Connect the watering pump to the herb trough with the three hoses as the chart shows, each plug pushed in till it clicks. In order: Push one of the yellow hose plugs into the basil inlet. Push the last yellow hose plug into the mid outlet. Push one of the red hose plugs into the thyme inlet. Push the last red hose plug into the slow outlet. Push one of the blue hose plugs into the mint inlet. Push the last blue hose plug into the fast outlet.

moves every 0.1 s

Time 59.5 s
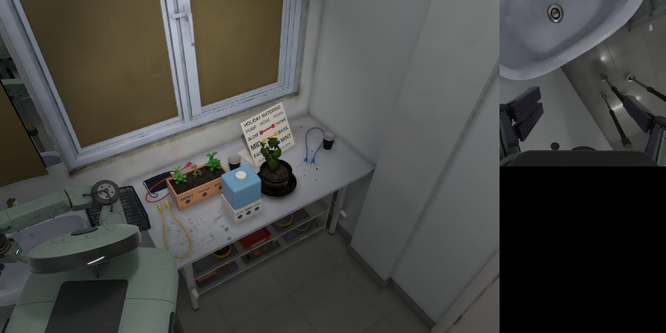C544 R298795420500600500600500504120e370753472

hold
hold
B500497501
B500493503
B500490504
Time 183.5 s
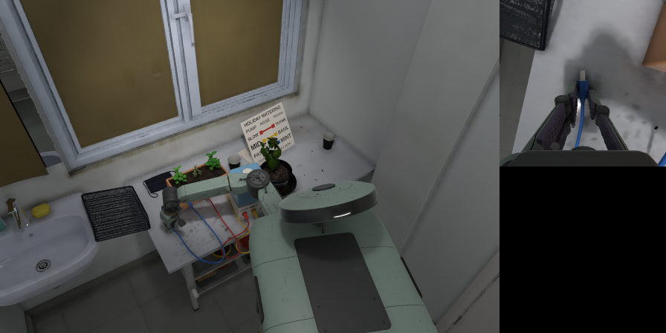C544 R410846508484598513566501575017e509774508

hold
R501499502
R501492502
R500484501
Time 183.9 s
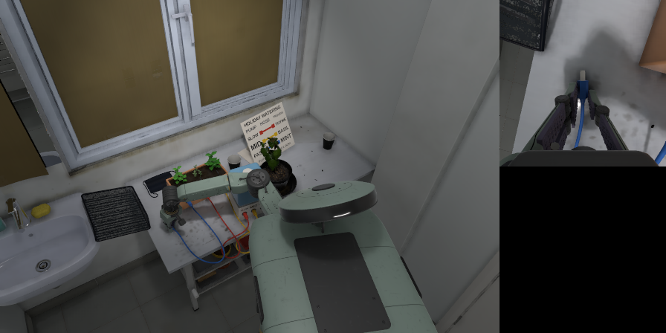C544 R411845509484598514566500575016e510774508

R500477500
R500478499
R500484500
R500491500
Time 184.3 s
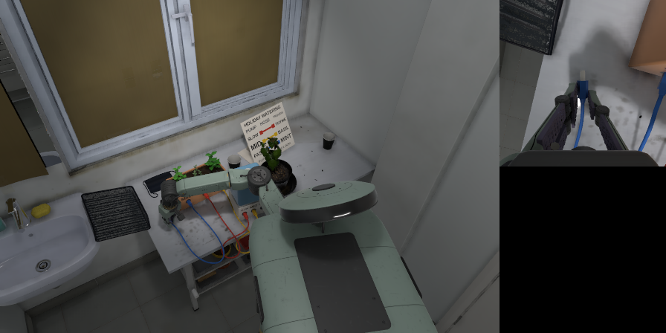C544 R411836509484598514566500575016e510769508

R500496500
hold
hold
hold
R509493497
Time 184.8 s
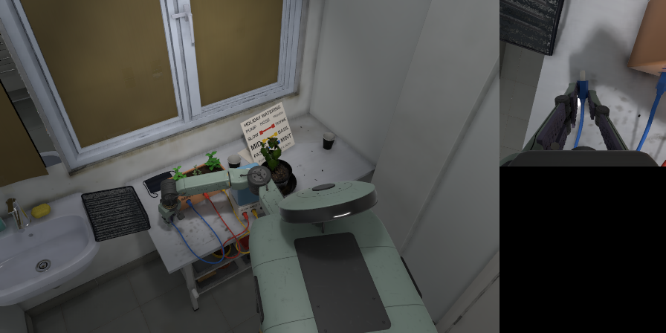C544 R411835508484598514566500575016e510769508

R519485493500501500500
R529475489500503500500
R538469487500504500500
R545467487500504500500
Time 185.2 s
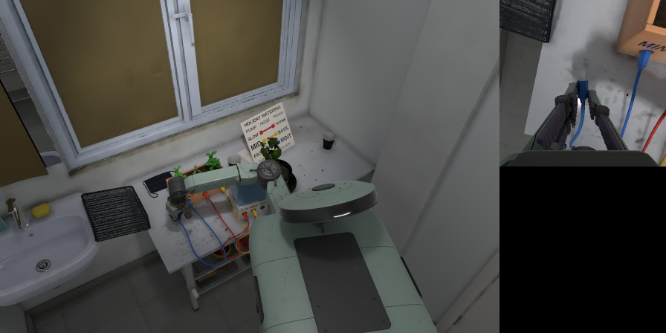C544 R423826504484598515569500572016e521761511

R549468488499504499500
R553474491499505499500
R557480494499507499500
R559486498499507499500
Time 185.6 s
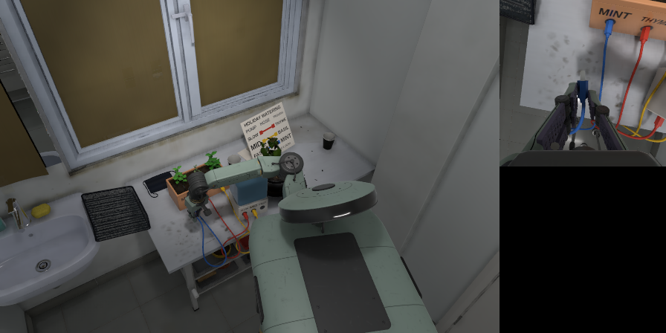C544 R445814500485597516575501567016e543753512

R561491501500507499500
R562495503500508499500
R562498504500508499500
R561501506499508499500
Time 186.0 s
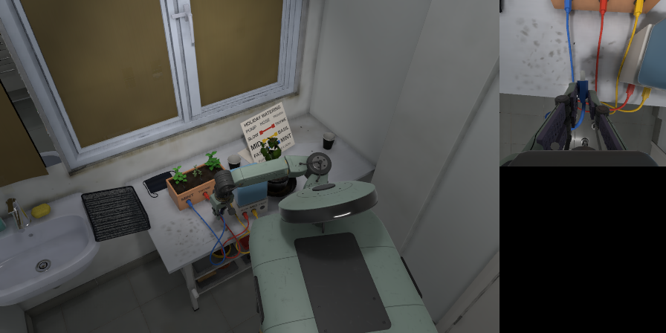C544 R468811501486597518581501559016e568750508

R562503508500508499500
R561505509500508499500
R561508511500508499500
R558514514500507500500
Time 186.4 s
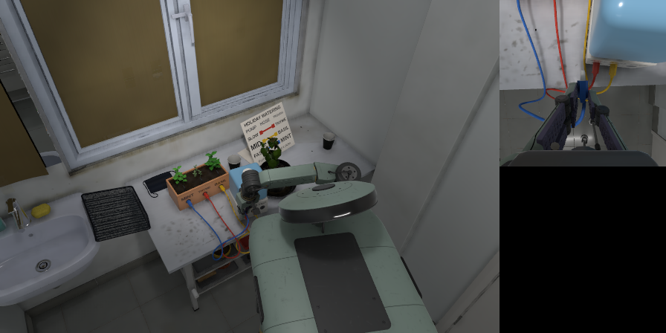C544 R498813504489597520588500548016e595754497

R555520518500506500500
R544528521
R534534523501502499500
R523535521
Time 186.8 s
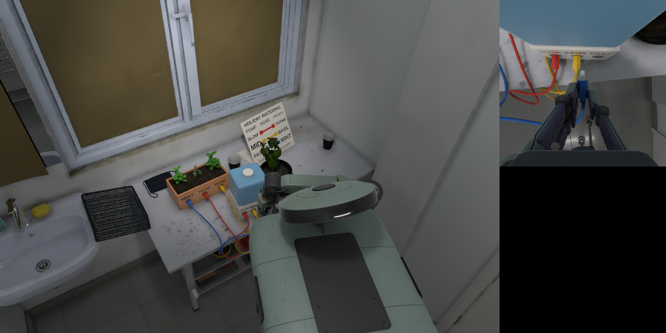C544 R518825513490597521590501543016e613765484

R514533517
R506527511e504517500
R501519506e500514503
R499510503e499507503
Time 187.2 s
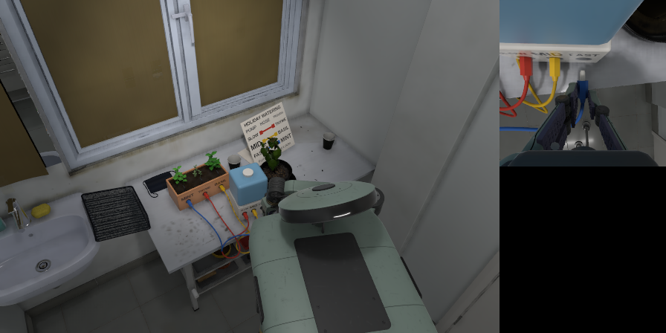C544 R522837518490597521591500542016e615772483

hold
hold
hold
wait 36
R498500505499501500500
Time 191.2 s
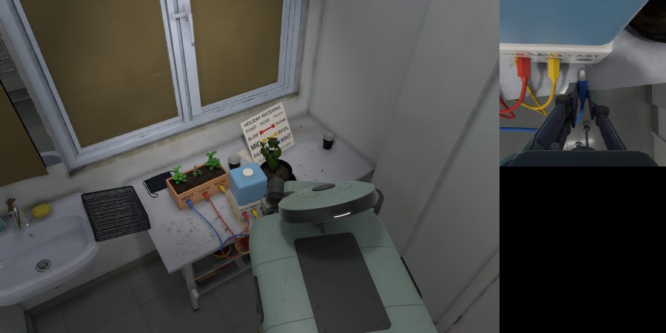C544 R521837519490597522591500542016e615772484

R496500509498502499500
R496500510498502499500
R497499508
R498499506
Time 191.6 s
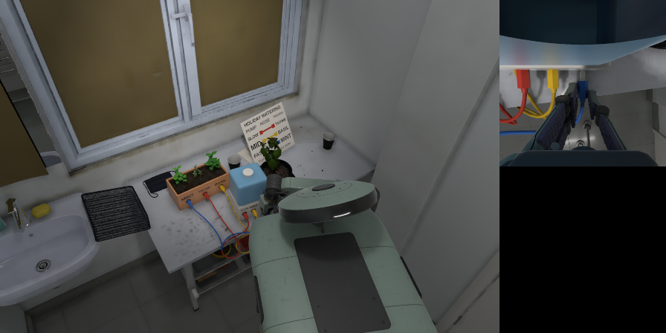C544 R520837522491598519592500540016e612772487

R497500506
hold
hold
hold
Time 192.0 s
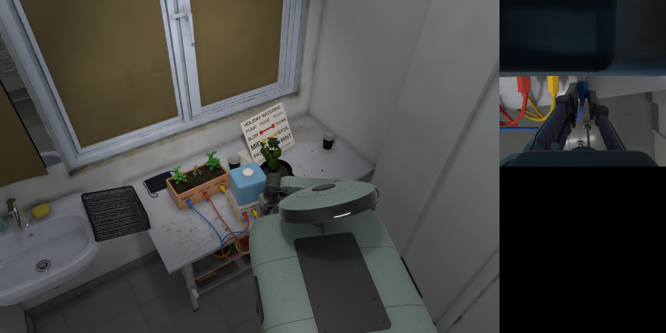C544 R519837524492598519592500540015e611772488

R498500504
R497500507
R496500509
R496501509
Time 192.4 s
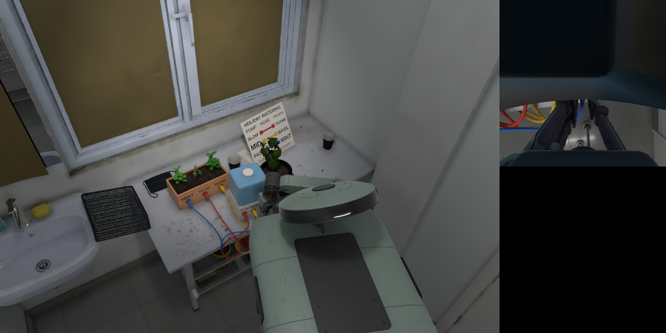C544 R519837525492598518592500540015e610772489

R496501511
R495501512
R496501511
hold
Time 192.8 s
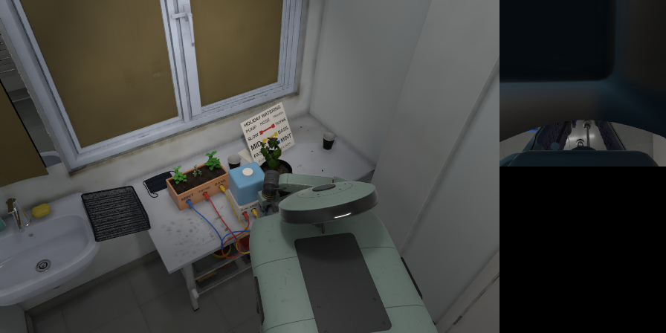C544 R518837526492598518592500540014e609772490

hold
R496502508
hold
R496501509
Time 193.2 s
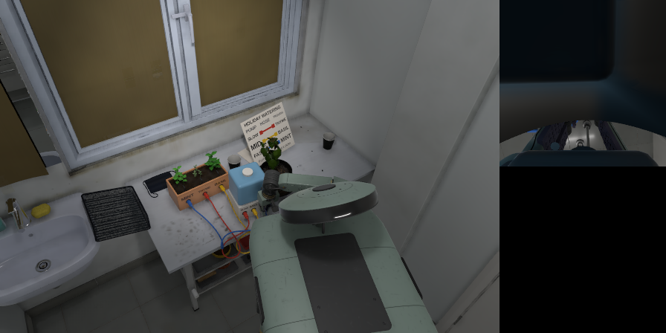C544 R518837526492598518592500540014e609772490

R496502509
hold
hold
R496502508
R495502509
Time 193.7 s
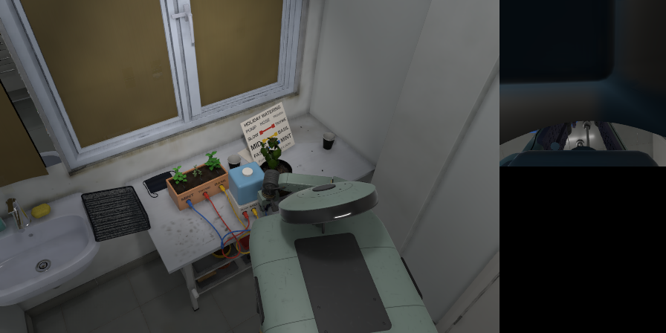C544 R518837527492598518592500540014e609772490

R495502510
hold
hold
hold
R497502505
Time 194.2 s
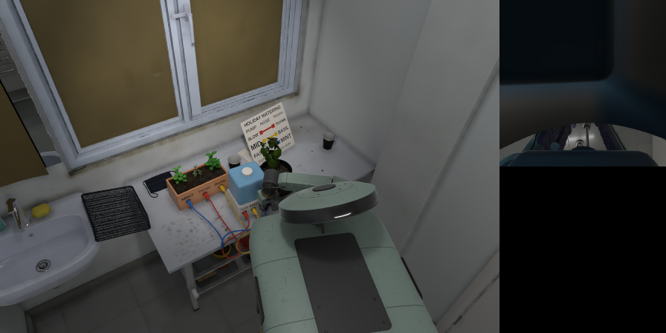C544 R518837528493598518591500541014e609772491

R498502502
R499501500
R499501499
hold
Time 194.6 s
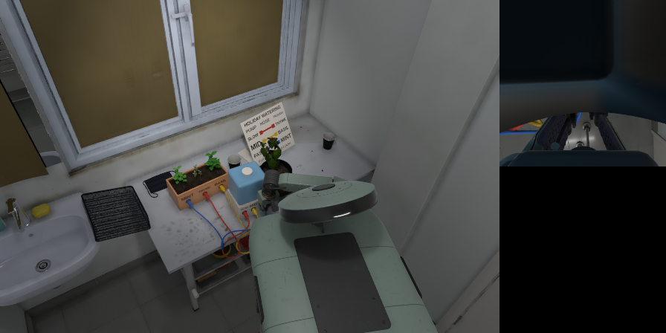C544 R518837528492598519591500541014e609772490

hold
hold
R499501499500501501510
hold
hold
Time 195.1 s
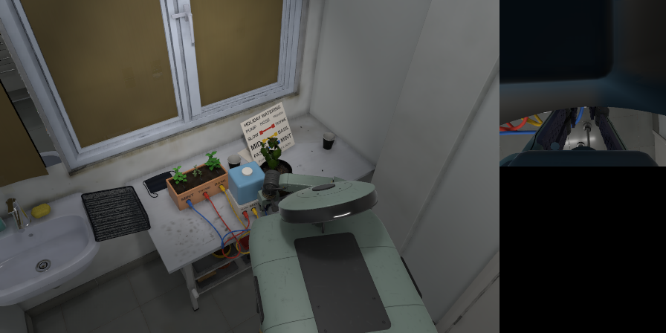C544 R518837527491598519592501540019e610772490

hold
hold
hold
R500501500500499500500
R501502501500498500500
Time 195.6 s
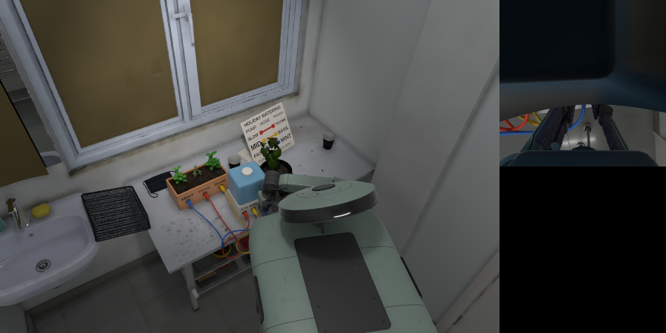C544 R518837527491598519591501541024e610772489

R501503501500497500500
R501503501500496500500
R501502500
R501501500
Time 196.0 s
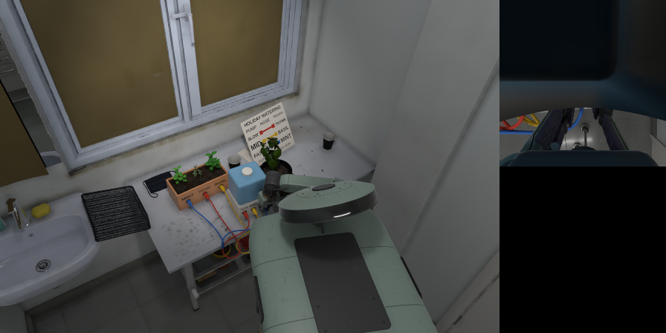C544 R518838528490598519590501544024e610773489

hold
hold
R500500500500500500475
hold
hold
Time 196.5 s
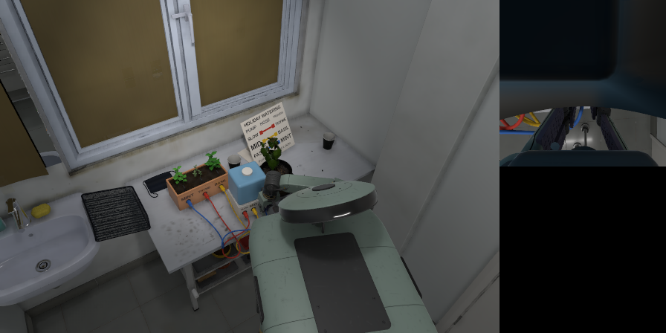C544 R518838528490598519590501544020e610773489

hold
hold
hold
hold
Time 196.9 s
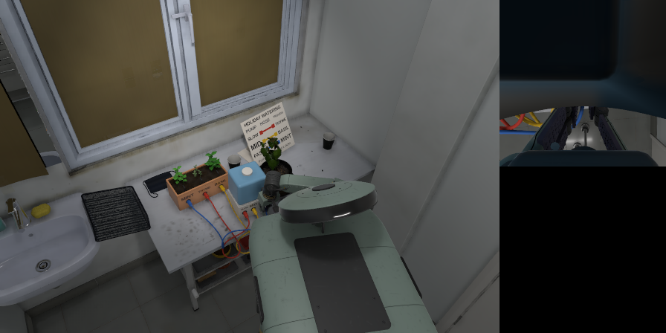C544 R518838528490598519590501544014e610773489

hold
hold
hold
R499500503
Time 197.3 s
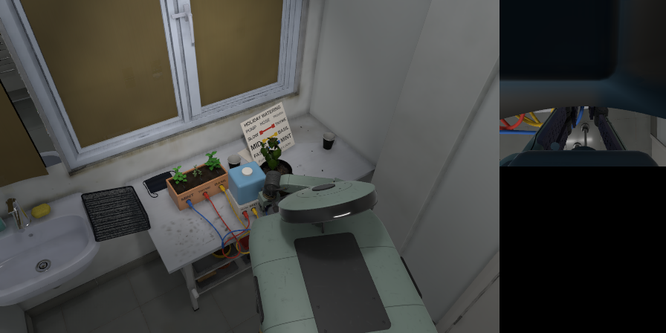C544 R518838528490598519590501544014e610773489

R498500505
R497500508
R496500510
R496500509501500500500
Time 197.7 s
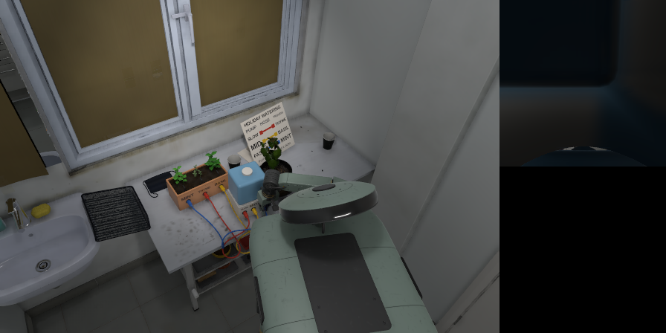C544 R518838529491598518590500544014e609773490

hold
hold
R499501503
R500501501
R500501500
